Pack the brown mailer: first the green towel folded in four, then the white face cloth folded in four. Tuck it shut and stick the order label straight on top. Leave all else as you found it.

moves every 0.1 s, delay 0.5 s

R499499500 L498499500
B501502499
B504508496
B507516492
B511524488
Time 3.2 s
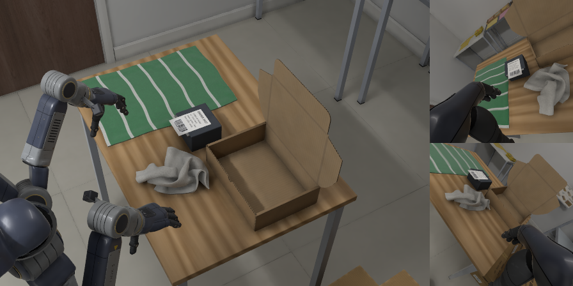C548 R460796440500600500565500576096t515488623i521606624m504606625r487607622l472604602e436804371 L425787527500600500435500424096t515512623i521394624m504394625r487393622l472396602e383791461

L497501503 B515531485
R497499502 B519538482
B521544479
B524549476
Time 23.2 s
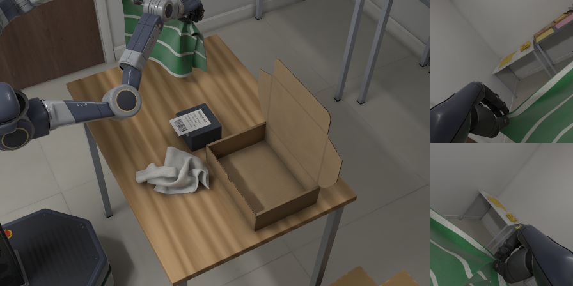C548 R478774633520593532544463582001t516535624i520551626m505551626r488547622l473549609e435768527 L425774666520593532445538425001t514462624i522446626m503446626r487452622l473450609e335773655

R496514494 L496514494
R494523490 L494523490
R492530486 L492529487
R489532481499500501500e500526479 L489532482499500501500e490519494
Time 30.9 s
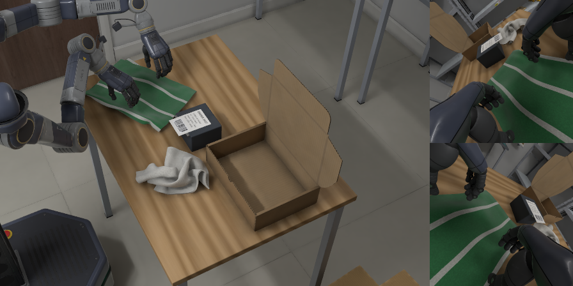C548 R423833597499600495598500480054t515512624i521581625m504582625r488582621l472584609e391813532 L446833633496600497438500579054t515488624i521419625m504419625r487418621l472416609e360778643

L500502499
Lt501501500i500499501
Ri500501501m501501501
Rt500505500i500496501m501496501r500496500l500495500 Lt500496500i500504500m500504500r500504500l500505500
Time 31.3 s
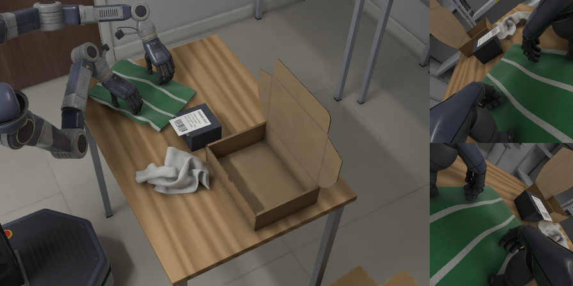C548 R424838596499600496598500480054t515512624i521581625m504581625r488582621l472584609e390814530 L447838633496600497437500578054t515487624i521419625m504419625r487418621l472416609e360780641

R500504498i500495500r500495500 L499503499t500495500i500505500m500505500r500505500
Rt500505500m500495500r500495500l500495500 Lt500495500i500505500l500505500
Rt500505500i500495500m500494500r500495500l500495500 Lt500496500i500505500m500505500r500505500l500506500
R498505499i500495500r500495500l500495500 Lt500496500i500505500m500505500r500505500
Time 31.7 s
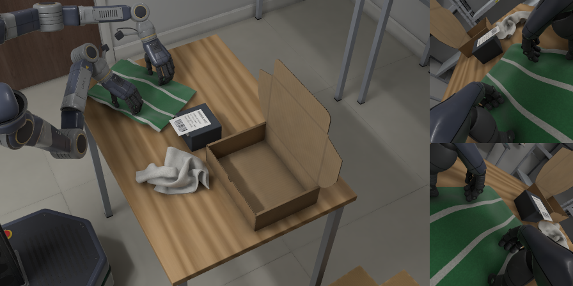C548 R424838596499600496598500480054t515512624i521581625m504581625r488582621l472584609e390814530 L447839633496600497437500578054t515488624i521420625m504419625r487418621l472416609e361780641

Rt500505500i500495500m500495500r500495500l500495500 L498504501t500496500i500505500m500505500r500505500l500506500
Ri500494500m500495500r500495500l500495500 Lt500496500i500505500m500505500r500505500l500506500
Rt500505500m500495500r500495500l500495500 Lt500496500i500506500m500505500r500505500l501505500
Rt500505500i500495500m500495500r500495500l500495500 Lt500496500m500505500r500505500l501505500
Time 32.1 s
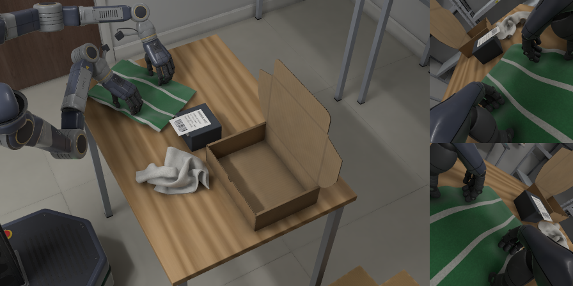C548 R425838596499600496598500480048t515514624i521577625m504577625r488576622l472578609e390814530 L447839632497600497437501578046t515484624i521422625m504424625r487423621l472422609e361780641

Rt501506500i500494500m500495500r500495500l500495500 Lt500496500i500506500m500505500r500505500l500505500
Rt501506500i500494500m500495500r500495500l500495500 Lt500495500i500506500m500505500r500505500l500505500
Rt501506500i500494500m500495500r500495500l501495500 Lt500495500i500507500m500505500r500505500l500505500
Rt500507500i500493500m500495500r500495500l501495500 Lt500495500i499502499m500505500r500505500l500505500
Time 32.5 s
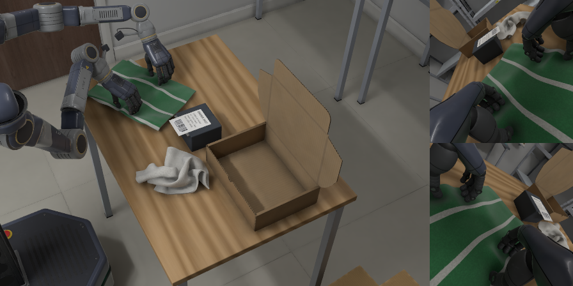C548 R425838596500600496598500480041t514516624i521573626m504572625r488570622l472572609e390814530 L447839632497600496437501578038t515480624i521424626m504430625r487430621l472430609e361780641

R498504498t500507500i500493500m500494500r500495500l500495500 Lt500495500m500505500r500505500l500505500
Rt500508500i500493500m500494500r500494500l500495500 Lt500494500m500506500r500505500l500505500
Rt500508499i500492499m500494499r500494500l500495500 Lt500494500i500501500m500506500r500505500l500505500
R498505498t500509499i500491499m500493499r500494500l500495500 Lt500494499i500499500m500507499r500505500l500505500
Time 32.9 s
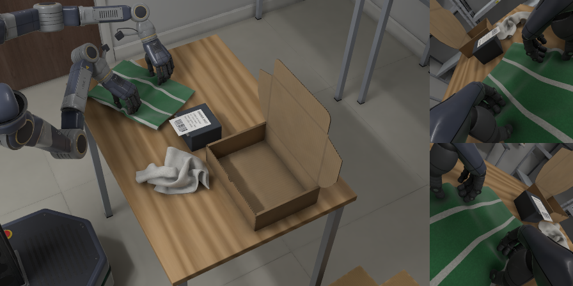C548 R425838596500600496598500480033t515520625i521568626m504567626r488565622l472565609e390814530 L447839632497600496437501578030t515476625i522427626m504435625r487436621l472436609e361780641

Rt500509499i500491499r500494499l500495500 Lt500494499m500507499r500505500l500505500
Rt500503499i500497499m500494499r500494499l500495500 Lt500494500m500507499r500505500l500505500
Rm500494500r500494499l500495500 Lm500507499r500506500l500505500
Rm500494500r500495500l500495500 Lt499495500m500507499r501506500l501505500
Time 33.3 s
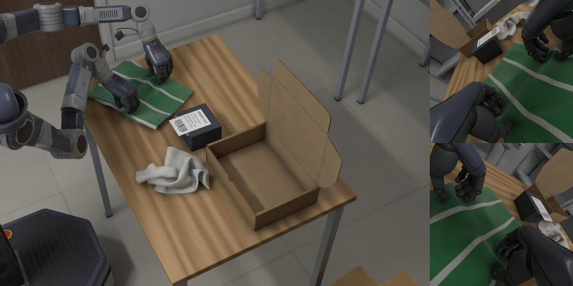C548 R425838596499600496598500480023t515524625i521563626m504563626r488559622l472559609e390814530 L447839632497600496437501578023t515471625i521427625m504440626r487442622l472442609e361780641

R498505498t500504499i500497499m500499499r500499500l500499500 Lt499493499m501502498r501505499
Rt501514497i499492498m500497497l501502500 Lt499492499
Rt502523493i499487496m501494496 L499503500t499496499m501504499r500496499l500497500
R498505498t503528490i499485494m501492496l500502500 L499503500t500488496i499505500m500507498r500492500l500490500
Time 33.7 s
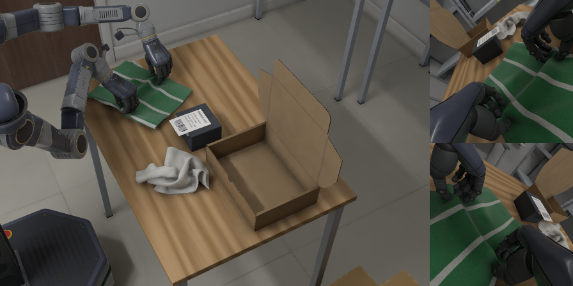C548 R425838596500600496598500480017t515527625i521559626m504559626r488552622l472553609e390814530 L447839632497600496437501578017t516467625i521426625m503445627r487448622l472448609e361780641

Rt502524491i499487495 Lt501480492i499510499m500510497
Ri499488495m500493497 Lt502473488i499513497m501511495
Rr500498500l500499500 Li499512497m501512495r500499500l500498500
Ri499487495m500492497 Lr500501500
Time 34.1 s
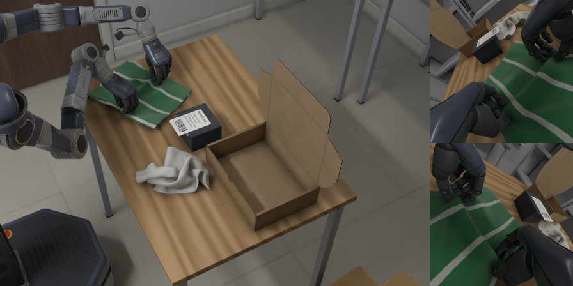C548 R425838596499600496598500481009t516532623i521556625m504558625r487552622l473553609e390814530 L447839632496600497437500578013t516464625i521426625m504445626r487450622l473451609e361780641

R498505497t502520492l500498500 Ll500501500
Rt502521492r500498499 Lt501480491
R498504497i500487495r500498499 L499502501
R499498498i500486495m501492497 L499496500
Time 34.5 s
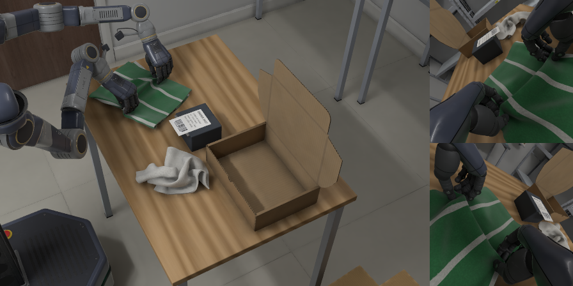C548 R425838596499600496598500481004t516537623i520555625m504556625r487552622l472553609e390814530 L447839632497600497437500578003t517457623i521433624m504445627r487443622l473441609e361780641

R499492498t502521492r500497500l500499500 L498490499
R499487499t502522491m501492497 L498485499
R499485500i499485494l500498500 L499484498
R499489500t501523491m500493497r501498499 L499489498m502513494
R500496499
Rm500492497 Lm501513494
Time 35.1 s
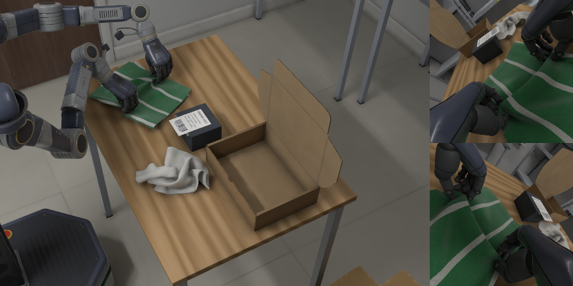C548 R425837596499600496598500480002t516537623i521554625m504554625r487551622l472551609e391814531 L447838632496600497438500578001t517456623i521433624m503445627r487444622l473442609e360779642

Ri497485494r500499500 Lt500481491
Rt501524490
Ri497484494m500492496
R500494498500498499500 L497494499500498499500
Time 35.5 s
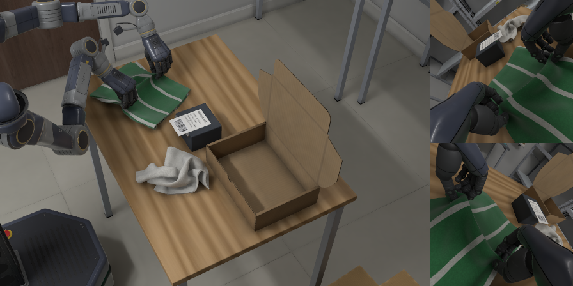C548 R425832597499600495598500480002t517537623i523554626m504554625r487548622l472550609e391813532 L446833632496600497437500578001t518456623i520434624m504445628r487444622l473442609e359778643

R503486497500494499500 L495486500500495499500
R506475496501490499500t501526489m501491496 L493475501501490498500
R509465495501486498500 L490465502501486497500e475491517
R510460493501484498500 L488460500501484497500e471486518
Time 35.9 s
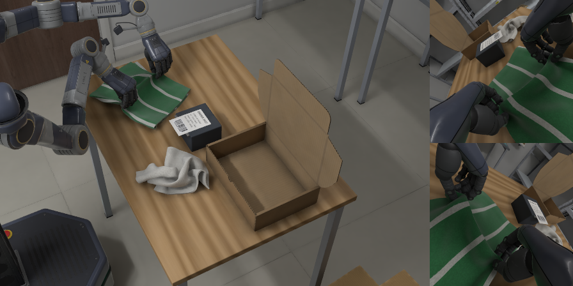C548 R425833597499600495598500480001t517537624i523553626m504553625r488548622l472549609e391813532 L446833632496600497437500578001t518455623i520434624m503446627r487444622l473442609e359778643

R511459491501484498500 L489460497501484497500
R514462486501484498500 L492464491501484497500
R516466480501485498500 L495467485500485498500t501481491
R518470474501486499500i494485494 L498470477500486498500
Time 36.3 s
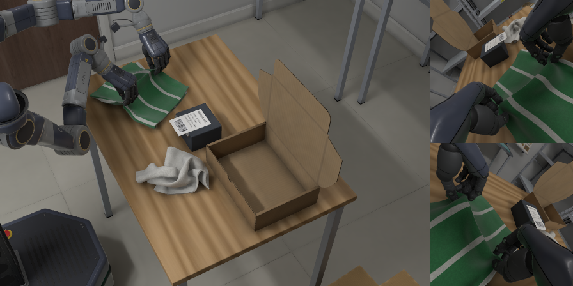C548 R427825596501600496600499492001t518536624i525552626m503552625r488547622l472549609e394812532 L444825633499600498429501571001t518455622i520434624m503445628r487444622l473442609e351776648

R519473469501487499500 L500474469500486499500r500501500e500480504
R520476465501487499500 L502477462500487499500
R522479461500487499500i499482493 L505478458500487499500
R523480459500488499500t502525490e505501494 L505480456500487500500
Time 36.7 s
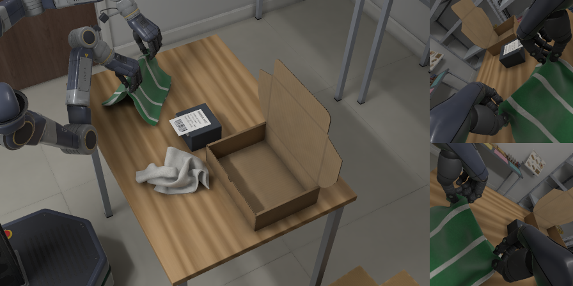C548 R433808591505600498599496516000t519536624i525552626m504551625r488547622l472549609e400810530 L441808631504600500414504551001t517455622i520434624m503445628r487444622l473442609e341770654

R523479459500488500500m501493497e491499511 L505480456500488500500
R521480462500488499500t500526489e483493527 L505480458500488499500
R519481465499489499500t500527489m501493497e481484538 L504481461500489499500
R519483465499490499500e484472545 L504483463500489499500i500507498
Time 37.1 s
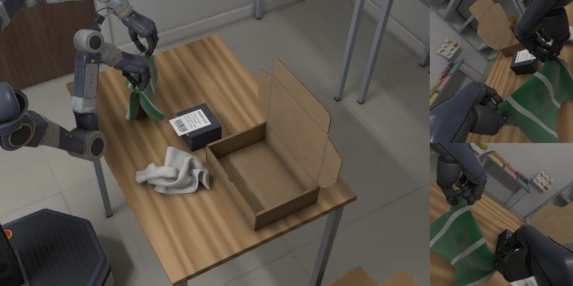C548 R442796578506600500593494536000t516538624i519553626m504550625r488547622l472549609e407811523 L441797617506600501406506533001t517455622i520434624m503445628r487445622l473442609e344761654

R520481462499489499500e491456549 L505482460500488499500l500501500
R521481460499488499500i496482492m500493496e501441548 L505481457500488499500
R522480460499488499500e511430539 L505480456500488499500
R520481463499488499500i497481492e518430524 L504481459500489500500
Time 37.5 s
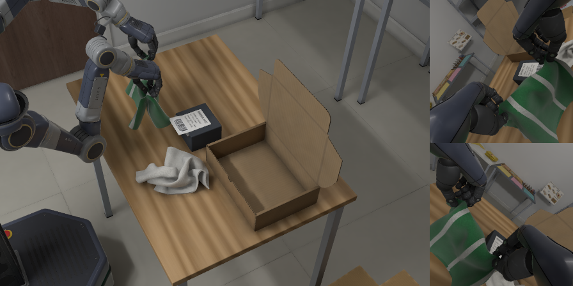C548 R452788561507600502585493552000t519537624i524552626m504549625r488547622l472549609e401807533 L444789599507600503401506515001t517455622i520434624m503445628r487445622l473442609e356752650

R515484471499491499500e518444510 L503484468500491500500
R509489480499494499500m502493497e513464503 L501490479500494499500
R504494491499497499500e507483500 L500495491500497499500
L499498499
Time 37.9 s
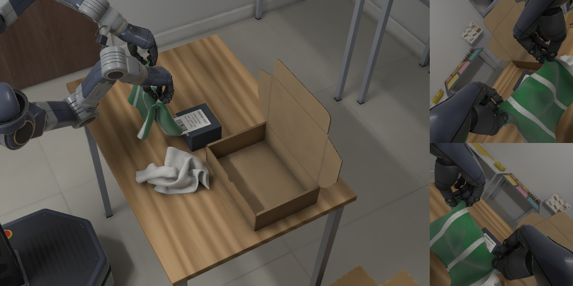C548 R462780544507600504575492566000t517539624i520554627m504549625r488547622l472549609e401783553 L447781581507600504400508498001t517455622i521434624m503445628r487445622l473443609e370742639

hold
hold
hold
hold
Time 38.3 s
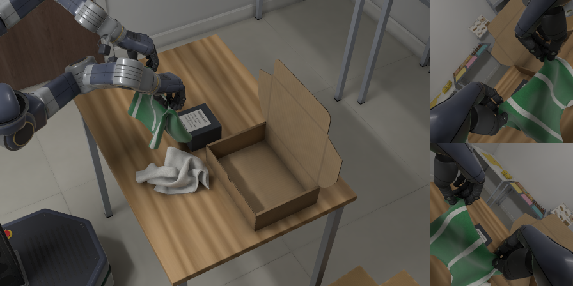C548 R468774533508600504566492574000t518539624i521554627m504549625r488547622l472549609e407766556 L448775569508600505401508486001t517455622i521434624m503445628r487445622l473443609e378737630

hold
hold
hold
hold
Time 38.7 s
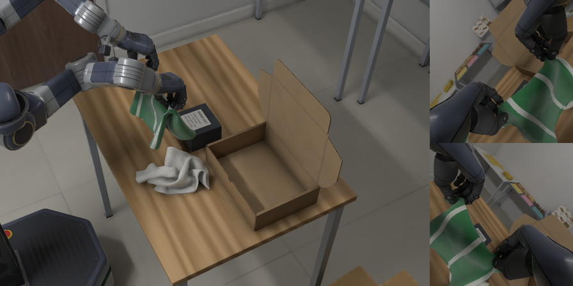C548 R468774533508600504566492575000t518539624i521554627m504549625r488547622l472549609e407766556 L448775569508600505401508486001t517455622i521434624m503445628r487445622l473443609e377737630

hold
B501496500
B502486500
B504474500
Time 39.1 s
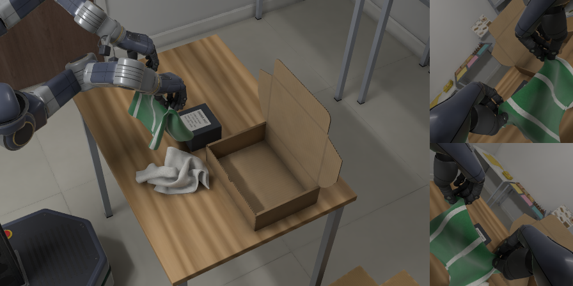C548 R468774533508600504566492575000t518539624i521554627m504549625r488547622l472549609e407766556 L448775569508600505401508486001t517455622i521434624m503445628r487445622l473443609e377737630

B506463500
B507453499
B508446499
B509441500
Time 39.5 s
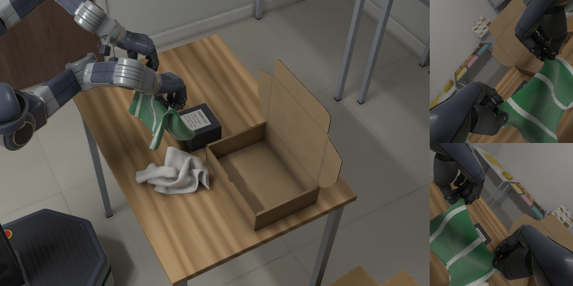C548 R468774533508600504566492575000t518539624i521554627m504549625r488547622l472549609e408766554 L449775569508600504401508486001t517455622i521434624m503445628r487445622l473443609e379737628

L498499500 B510440500
B510441499
B509444499
B508449500
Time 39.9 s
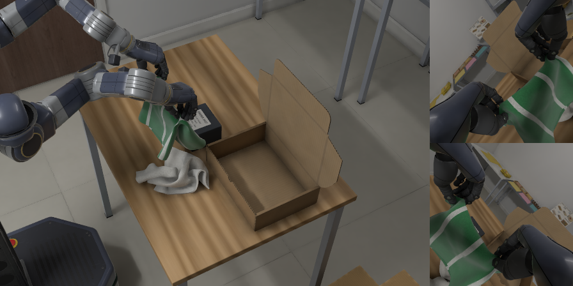C548 R480774518508600504566492574000t518539624i521554627m504549625r488547622l472549609e421766537 L460775554508600505401508486001t517455622i521434624m503445628r487445622l473443609e391737612

B507457500
B505468499
B503479500
R496498503
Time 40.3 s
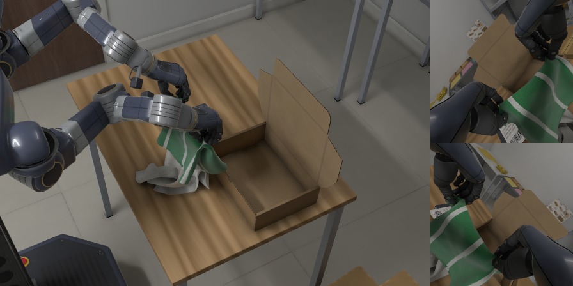C548 R496774496508600504566492574000t518539624i521554627m504549625r488547622l472549609e437766517 L476775532508600505401508486001t517455622i521434624m503445628r487445622l473443609e407737591

hold
hold
hold
hold
